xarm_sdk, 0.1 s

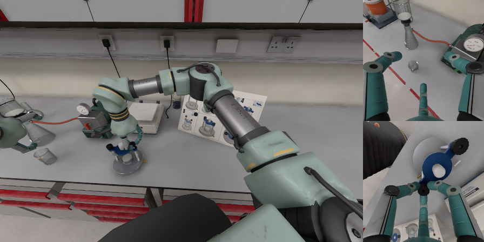R 492 25 146, 0 0 -100, 96 -28 0, 19, tips 0 -17 146, 15 9 146, -16 9 145. L 614 357 247, 80 19 -57, 48 -77 41, 100, tips 0 58 147, 50 -29 147, -50 -29 147. Base. Head -24 40. Camera 104 -32 554, 70 -31 -64, -41 -91 0
right.set_servo_cartesian([492.4, 24.6, 145.8, 179.8, -0.1, 73.7])
right.set_gripper_position(115)
right.move_thumb(0.0, -17.0, 145.9)
right.move_index(15.4, 8.6, 145.6)
right.move_middle(-15.6, 9.3, 145.4)
left.set_servo_cartesian([613.7, 357.1, 247.0, 144.5, -45.2, 58.8])
left.set_gripper_position(597)
left.move_thumb(0.0, 58.0, 146.7)
left.move_index(49.9, -28.8, 146.5)
left.move_middle(-50.3, -29.1, 146.7)
base.move(0.0, 0.0, 0.0)
head.move(-24.0, 40.0)

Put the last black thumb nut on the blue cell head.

right.set_servo_cartesian([491.9, 24.3, 139.5, 179.8, -0.1, 73.8])
right.set_gripper_position(27)
right.move_thumb(0.0, -5.5, 140.7)
right.move_index(0.6, 0.7, 137.9)
right.move_middle(-2.0, 1.1, 138.5)
left.set_servo_cartesian([613.7, 357.0, 247.1, 144.5, -45.2, 58.8])
left.set_gripper_position(599)
left.move_thumb(0.0, 58.2, 146.7)
left.move_index(50.3, -28.6, 146.4)
left.move_middle(-50.4, -29.3, 146.3)
base.move(-0.2, -0.1, 0.0)
